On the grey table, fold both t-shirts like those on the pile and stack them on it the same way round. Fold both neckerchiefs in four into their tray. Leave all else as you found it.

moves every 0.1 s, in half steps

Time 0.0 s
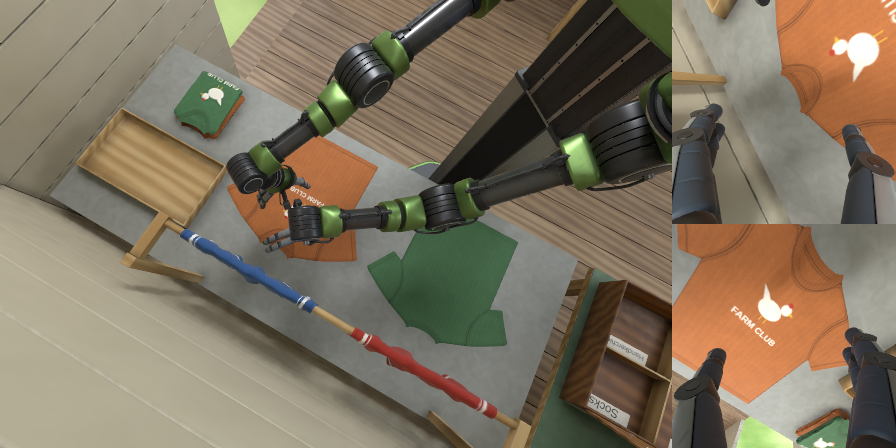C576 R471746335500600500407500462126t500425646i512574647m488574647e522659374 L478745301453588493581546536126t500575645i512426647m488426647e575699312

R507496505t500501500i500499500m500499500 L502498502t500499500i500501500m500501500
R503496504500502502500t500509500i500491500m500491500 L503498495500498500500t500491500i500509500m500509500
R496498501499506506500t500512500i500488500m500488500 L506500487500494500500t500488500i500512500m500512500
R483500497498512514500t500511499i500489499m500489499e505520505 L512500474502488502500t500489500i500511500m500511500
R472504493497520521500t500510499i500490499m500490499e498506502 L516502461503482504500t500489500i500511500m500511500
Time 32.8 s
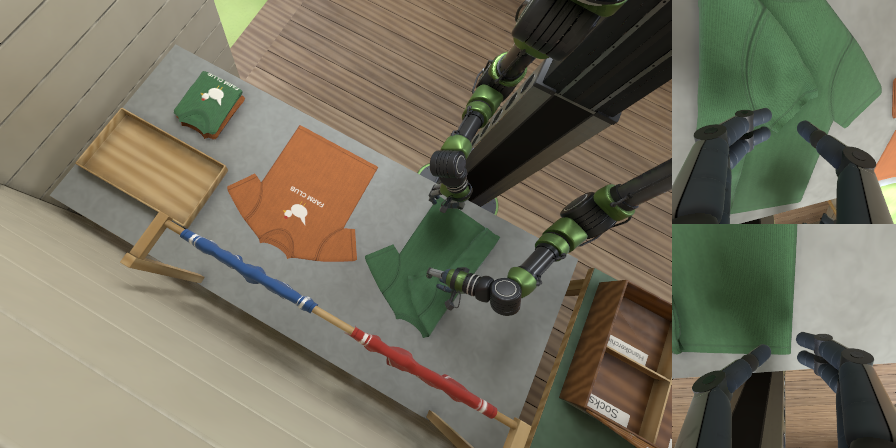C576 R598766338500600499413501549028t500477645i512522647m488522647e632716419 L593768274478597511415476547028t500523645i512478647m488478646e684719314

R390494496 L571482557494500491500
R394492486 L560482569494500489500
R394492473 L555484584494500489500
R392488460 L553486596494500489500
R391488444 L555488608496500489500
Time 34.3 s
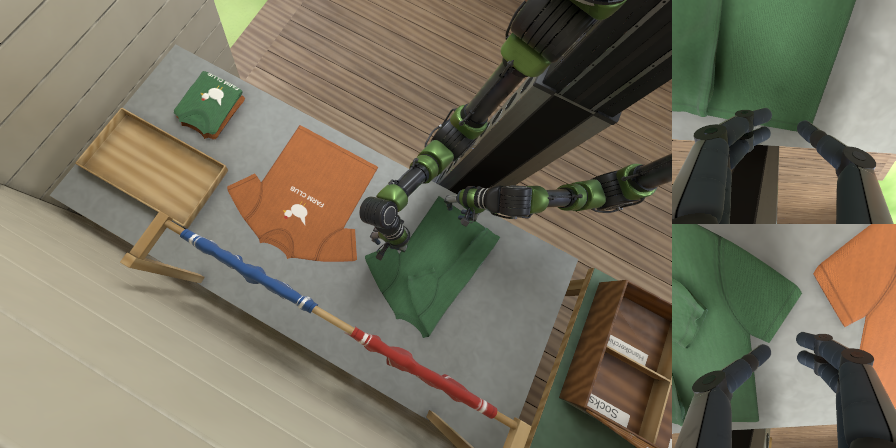C576 R551764301500600500413500549028t500477645i512522647m488522647e596721372 L610764331499600500413499549028t500523645i512478647m488478646e711724335

R485498446 L470498572
R492496465 L481498546500500498500
hold
L498500511
hold
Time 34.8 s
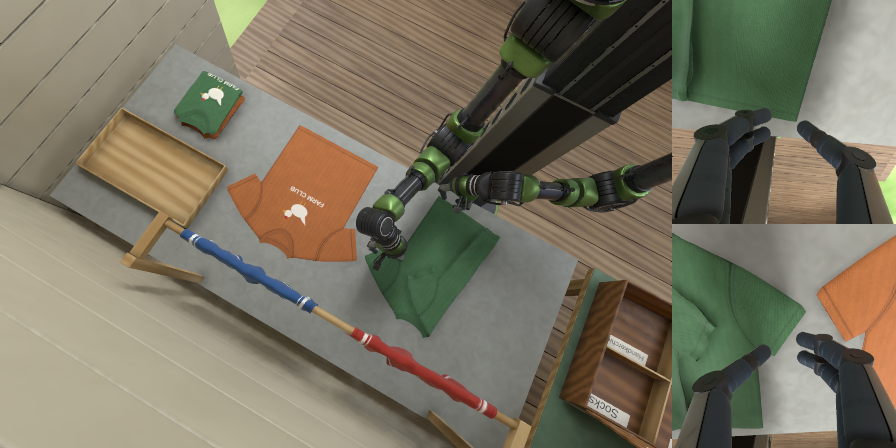C576 R549763295500600500413500549028t500477645i512522647m488522647e592719366 L607764338500600500413501549028t500523645i512478647m488478646e707724334

hold
hold
R502500500500506500500 L502498502500502500500
R504500499500512500500 L505500503
R504502497500520500500 L505502507500504500500
R506504497500526500500 L506504509500506500500
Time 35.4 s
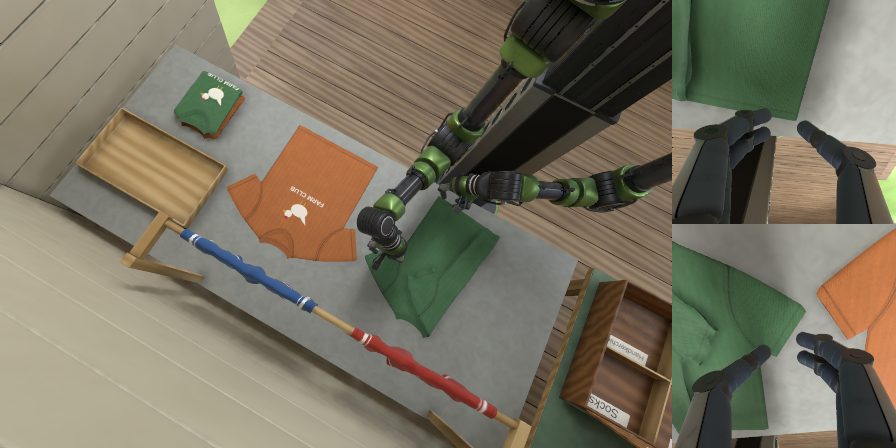C576 R549764295500600500416500554028t500477645i512522647m488522647e592720367 L607764339501600500413501550028t500523645i512478647m488478646e707724334

R505508495500534500500 L506508511500508500500
R505514495500538500500 L506514511500508500500
R505520495500542500500 L506520511500508500500
R505524495500542500500 L506524511500508502500
R503528495500542500500 L506528509500508502500
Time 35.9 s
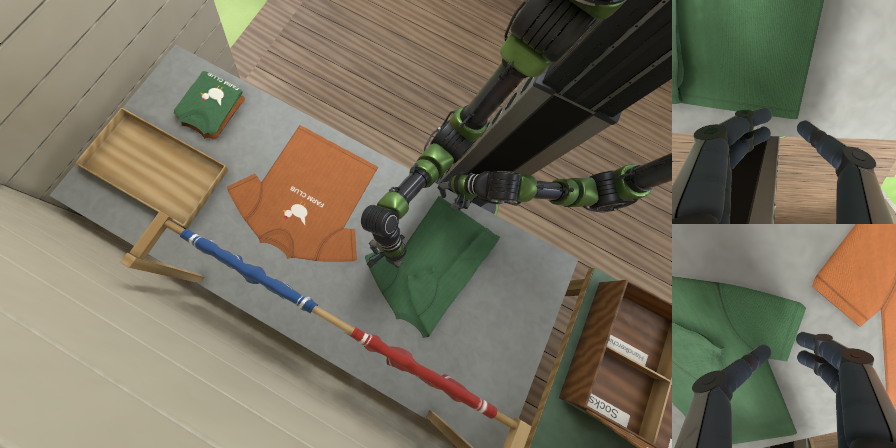C576 R550767293501600500433500574028t500477645i512522647m488522647e595721370 L607767341500600500416500554028t500523645i512478647m488478646e707724334

R504530497500542500500 L504532510500508502500
R504536499500542500500 L503536506500510500500
R504540499500542502500 L503540506500508500500
R502544500500536502500 L502544502500506500500
R502548502498528502500 L502548502500504500500
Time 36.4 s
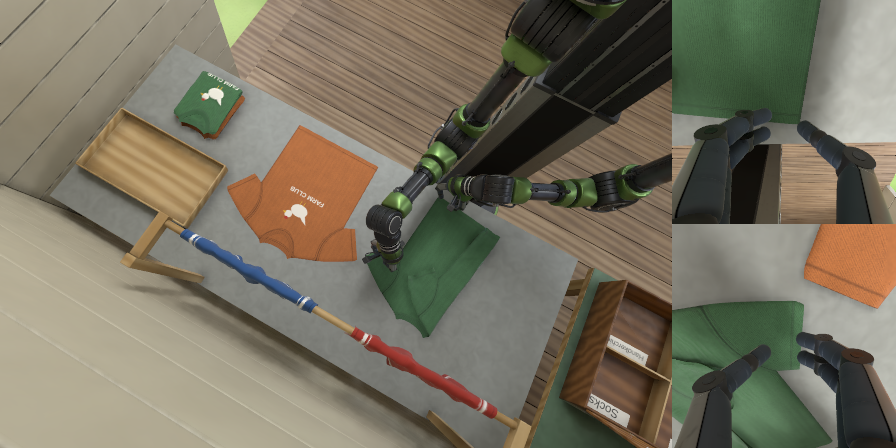C576 R550775293501600501455500589028t500477645i512522647m488522647e598722373 L608775342500600500419500559028t500523645i512478647m488478646e708724334

R502548502498520500500 L502548500
R502542502498514500500 L502542502
R502530502 L502530502
hold
hold
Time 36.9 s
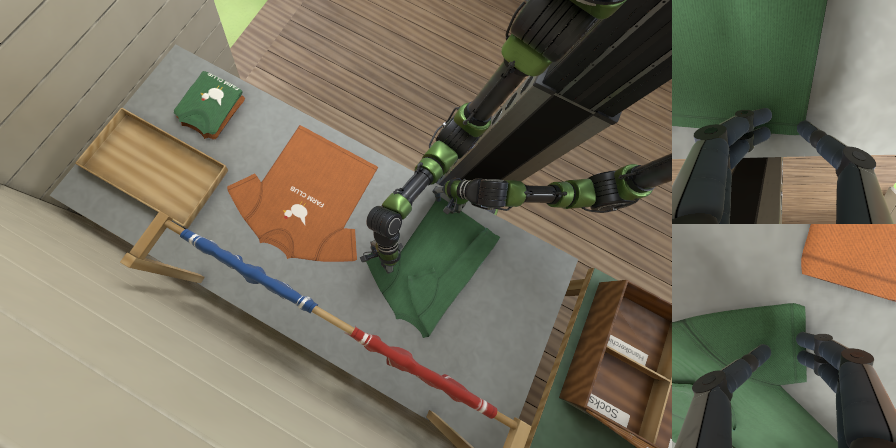C576 R550781293500600500462500592028t500477645i512522647m488522647e600722374 L608781342500600500419500559028t500523645i512478647m488478646e708724334

hold
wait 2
R502504502 L502504500
R502510500 L502508500
R502512502
R502510500
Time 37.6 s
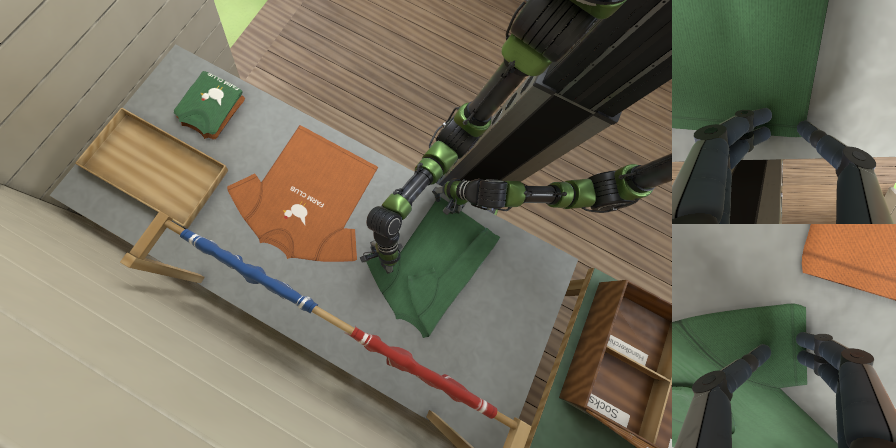C576 R550783293500600500462500592028t500477645i512522647m488522647e600722374 L608782342500600500419500559028t500523645i512478647m488478646e708724334

R502508500 L502502502
R502508502 L502502502
L502504502
R502506502 L500506500
L500504500
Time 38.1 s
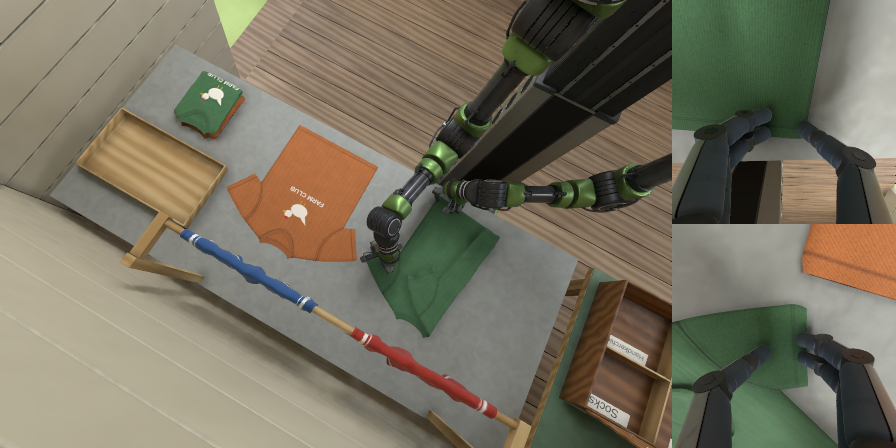C576 R550783293500600500462500592028t500477645i512522646m488522646e600722374 L608783342500600500419500559028t500523645i512478647m488478646e708724334

hold
hold
Rt500504500i500496500m500496500 Lt500496500i500504500m500503500
R502504500 L504502499i500505500m500504500
R503504495t500504500i500496500m500496500 L506502497t500495500m500504500
R505504495t500504500i500496500m500496500 L508504497t500495500i500505500m500504500
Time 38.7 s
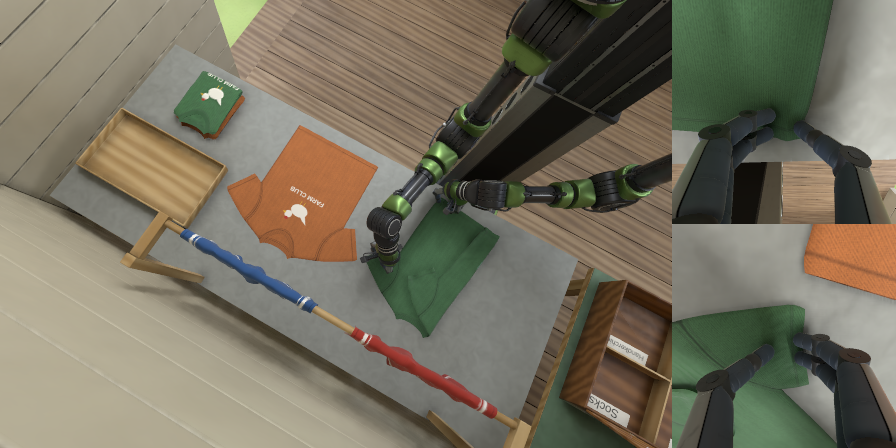C576 R550783292500600500462500592020t500481645i512518646m488518646e600722374 L608783341500600500419500559020t500519645i512483646m488482646e708724334

R505504493t500504500i500496500m500496500 L508504497t500495500i500504500m500504500
R505504493t500504501i500496501m500496501 L510504496t500495500i500504500m500504500
R505504493t500504501i500496501m500496501 L509504494t500495500i500504500m500504500
R507504493t500504500i500496500m500496500 L509502494t500496500i500504500m500504500
R507506493t500505500i500495500m500495500 L509504494t500496500i500504500
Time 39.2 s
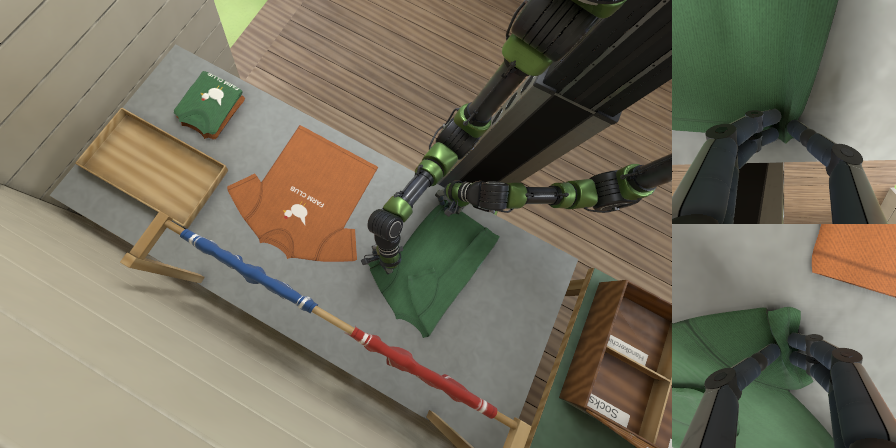C576 R551783291500600500462500592008t500488645i512512646m488512646e599722373 L609783341500600500419500559006t500512645i512489646m488488646e709724334

Rt500505500i500495500m500495500 Lt500496501i500504501m500503501
Rt500505500m500496500 Lt500496500i500504501m500503501
R502504502t500505500i500495500m500495500 Lt500495500i500504500m500504500
R502504502t500505500i500495500m500495500 Lt500494500i500505500m500505500
Rt500505500i500495500m500495500 Li500505500m500505500
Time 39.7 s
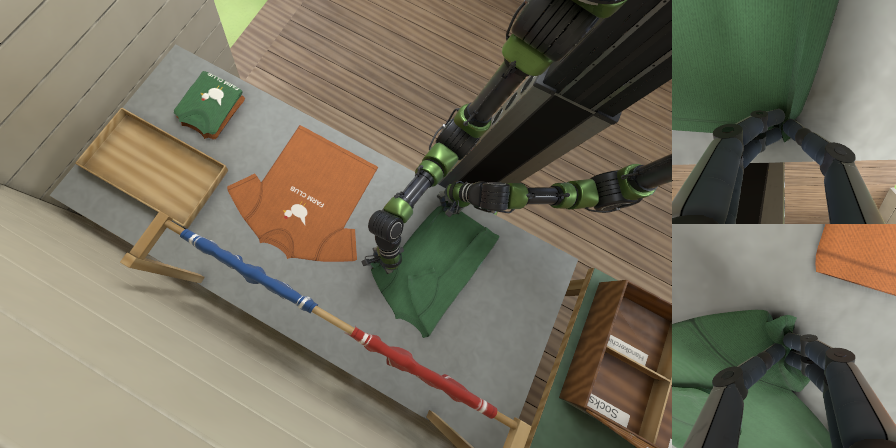C576 R551783290500600500462500592000t500493646i512508647m488508647e599722373 L610783340500600500419500559000t500507647i512492647m488491647e710724334

Rt500501500i500494500m500494500 Lt500499499i500506500m500505500
Ri500493499m500498499 Li500502499m500507499
Rt500504498i500497498m500497498 Lm500507499
Rt500514494i500491495m500490495 Lt500496499i500503499m500503499
Rt500522488i500484492m500483492 Lt500487494i500510496m500508496
Rt500527484i500479489m500478489 Lt500478489i500517492m500515492
Lt500473484i500521489m500520489
Li500521489
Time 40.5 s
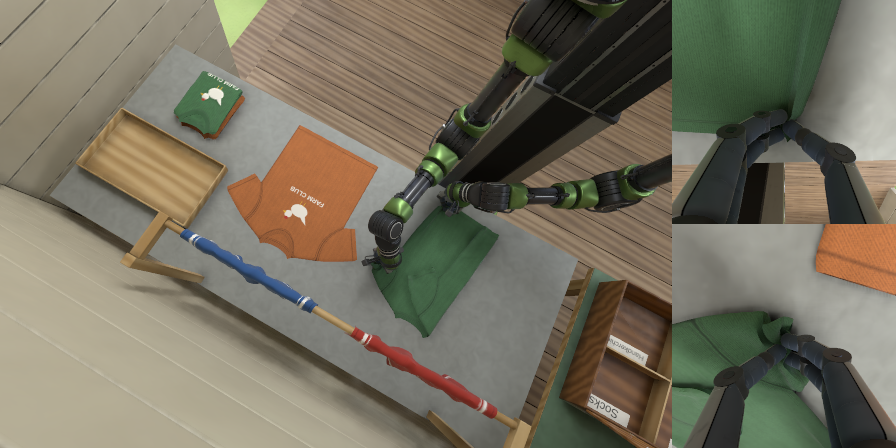C576 R551783290500600500462500592000t500494646i512505647m488507647e599722373 L610783340500600500419500559000t500507646i512495647m488495647e710724334

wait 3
R504498499502498502500 L502502502500500502500
R506490499502496502500 L504500499
R511480494505492503500 L506496499503500504500
R515468491507490503500 L508490499505500505500
R518458487509486505500 L510486496505500507500
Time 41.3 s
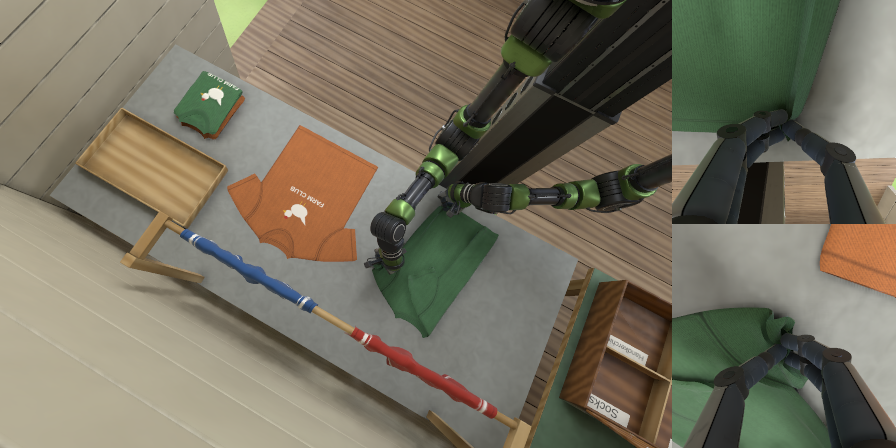C576 R552780289499600502458497591000t500494646i512505647m488507647e599722372 L610782340498600501419498559000t500507645i512495647m488495647e711724334

R524454486509484505500 L510484496506498509500
R527452481509484505500 L509482494506498509500
R529456481509482505500 L511484494508498509500
R531458479509478507500 L513484492508500509500
R533460478512472508500 L513484492508500511500
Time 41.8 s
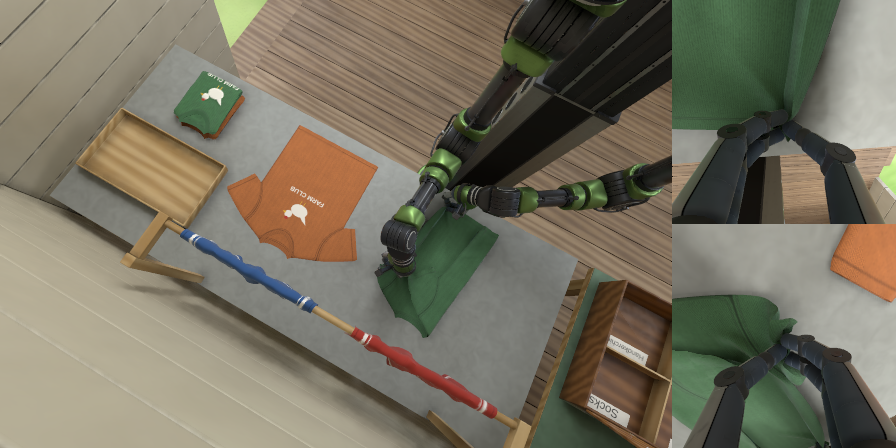C576 R557772286495600508447490585000t500494646i512505647m488507647e599721369 L612779338492600506419491558000t500507645i512496646m488495647e716724335

R536462476512468510500 L515484491508500513500
R540462473512468510500 L519484491508500513500
R544466472512466510500 L519484491508500513500
R546468470512466508500 L520488488508500513500
R546474470512466508500 L518490489508500513500
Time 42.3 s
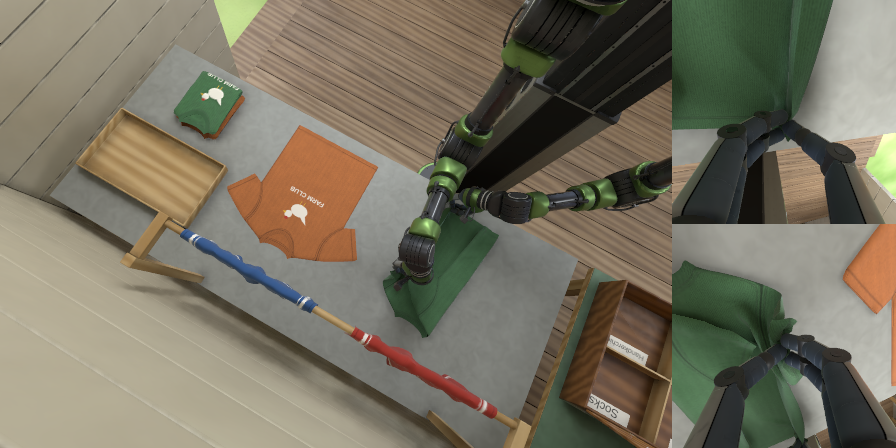C576 R564766281486598513433481572000t500494646i512505647m488507647e599720363 L614777337485598511420482558000t500507645i512496646m488495647e722723337

R544480470512466510500 L518492489510500512500
R544488472512468512500 L518496489511500514500
R542496473511468514500 L516498489513500518500
R544504472511468514500 L516502489514500520500
R544510472509468517500 L517502491516500522500
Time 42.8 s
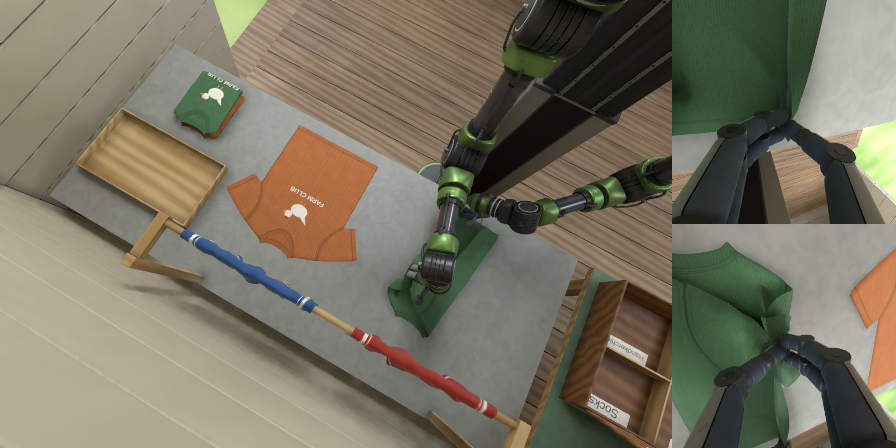C576 R572764275474595517420469552000t500494646i512505647m488507647e600718356 L618776334474595519423468556000t500507645i512496646m488495647e727722340

R544516472509468517500 L517506491516500522500
R542520475509468519500 L517506491516500524500
R540524475509470519500 L515508491516500524500
R541526477509470519500 L515508491516500524500
R539526477507470517500 L513508492516500524500
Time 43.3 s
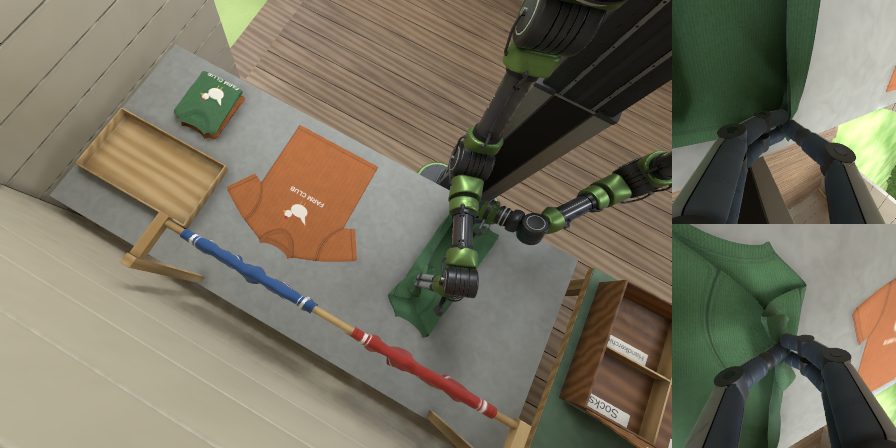C576 R580768270459590516416456533000t500494645i512505647m488507647e604716352 L620777333460587529430451551000t500507645i512496646m488495647e731721345

R537528478507472517500 L515510491516500524500
R535532478505474515500 L515512491516500524500
R533536480505476515500 L515514491516500522500
R530538483502478514500 L513518494516500520500
R526538485502480514500 L511518494513500518500
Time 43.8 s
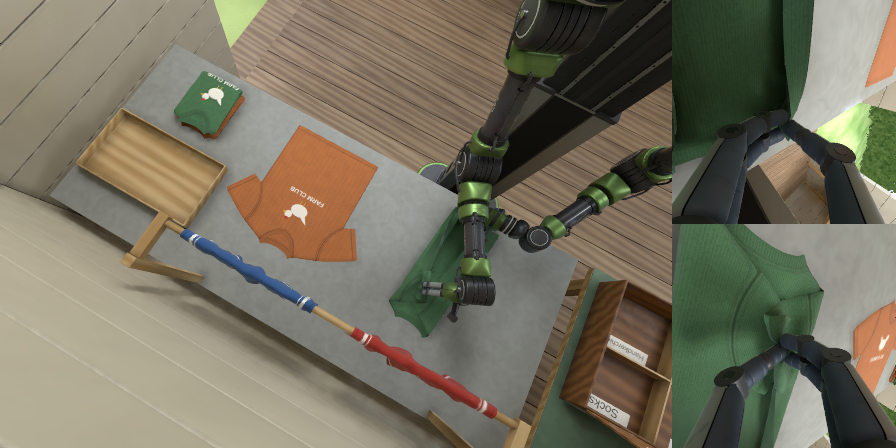C576 R586775265448585511417447517000t500495645i512505647m488507647e608715348 L623780331448577538438436545000t500507645i512496646m488495647e730720349

R520534488502482512500 L507514495511500516500
R517526491501486508500 L505510495508498513500
R510516496 L504506499
R506508499 L502504500503500504500
hold
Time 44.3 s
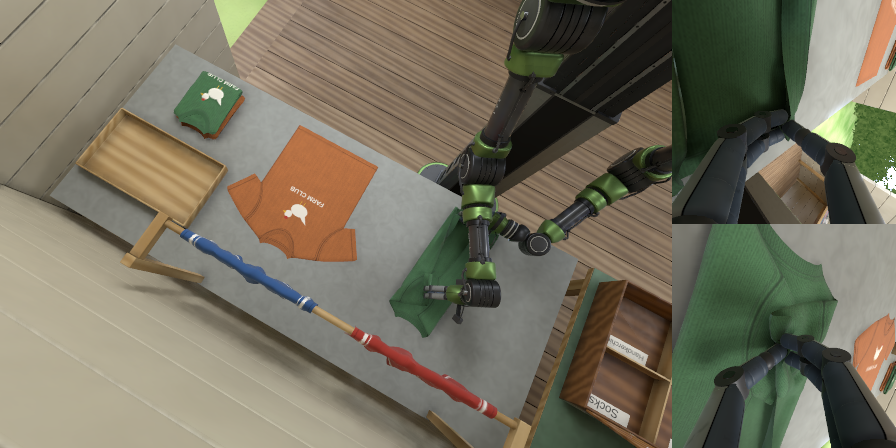C576 R588779264443582508419443510000t500495645i512505647m488507647e610715347 L624781330443571541443430542000t500507645i512496646m488495647e728721350

L500500502
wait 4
R498498502 L501500504
hold
hold
R498498502
hold
R498498502500500502500
hold
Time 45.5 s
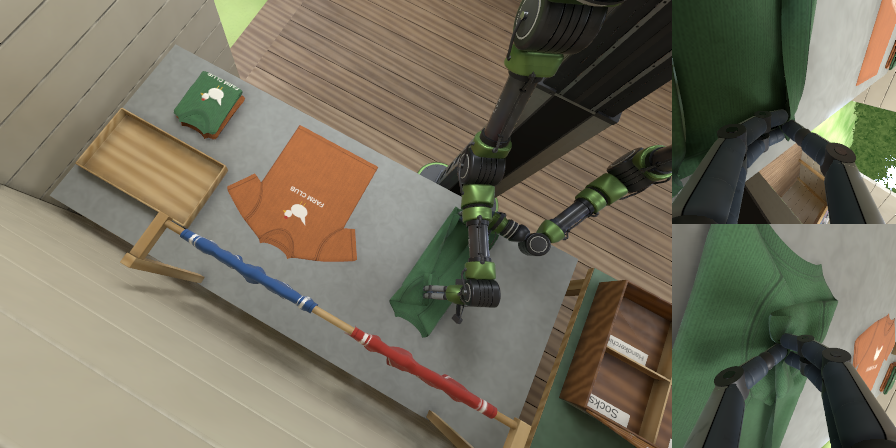C576 R588779264443582508419443510000t500495645i512505647m488507647e610715347 L624781330443571541443430542000t500507645i512496646m488495647e728721350

L500500502
R504498499 L504500497
R510498496 L509500494
R513498496 L514498489
R513496494 L516498489
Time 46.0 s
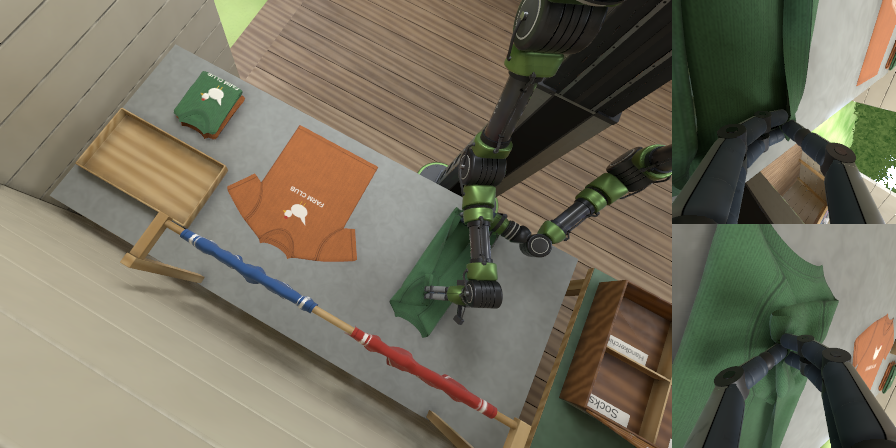C576 R589779263443582508419442510000t500495645i512505647m488507647e610714346 L625781329443571541443429542000t500507645i512496646m488495647e727721350

L513498492
hold
hold
hold
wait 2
R502496502t500522487i500484491m500481490 L500496502t500478487i500517491m500517491
